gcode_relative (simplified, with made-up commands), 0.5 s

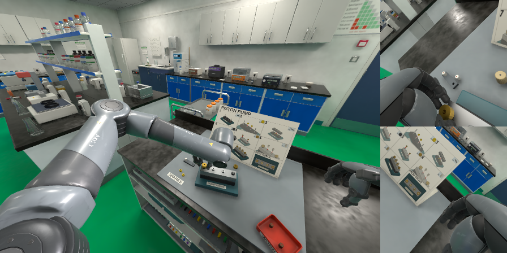R 516 -281 224, 0 0 -100, 100 0 0, 57, tips 17 10 124, 27 83 125, 6 84 125, -16 84 121. L 552 145 108, -4 -10 -99, -36 -93 11, 29, tips 17 -23 123, 26 -69 124, 6 -69 124, -13 -40 65. Base. Camera 133 35 584, 78 34 -52, 40 -92 0

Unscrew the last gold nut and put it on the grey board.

T2 G91 G1 X-0.7 Y-4.2 Z5.0 A0.1 B-0.3 C-58.8 S28.0
T2 M100 (ring) 0.2 0.0 1.0
